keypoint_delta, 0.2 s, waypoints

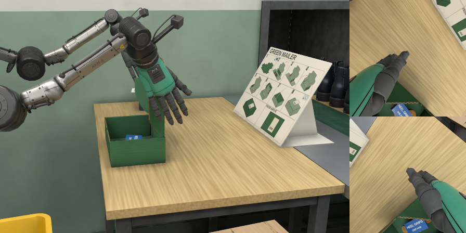R -32 230 1051, -5 39 92, 51 80 -31, 30, tips 57 103 75, 27 143 97, 4 154 102, -18 145 98, -40 122 85. L -91 231 1313, 37 40 -84, -31 -79 -52, 30, tips 57 -103 74, 27 -143 97, 4 -153 102, -18 -145 98, -40 -124 85. Base. Camera 1211, 0 29 96, 100 0 0

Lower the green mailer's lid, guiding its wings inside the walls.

R491500530503505499498497501t499500500i500500500m500500500r500500500l499500501 L507501472500503503497495498t499499500i500500500m500500500r500500499l500499499 B500500500
